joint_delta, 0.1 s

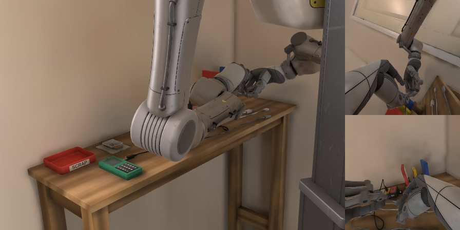R joints 18 13 -14 87 64 -60 10, 617 -60 90, -24 75 -61, 95 30 0, 4, tips 17 36 122, 19 64 124, 7 48 70, -11 46 62. L joints 4 11 -41 91 -10 5 -2, 584 -32 127, 76 -38 -53, -21 63 -74, 15, tips 15 -29 134, 16 -72 135, 7 -47 81, -11 -44 72. Torso joints 835. Base. Camera -574 415 449, 93 -18 -31, -21 -98 -4

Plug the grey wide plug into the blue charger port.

R499494525486557491504497t500504498i500496498m500500500r500500500 L500500500501500499500500t500500500i499499500m500500500r500500500 B500500500
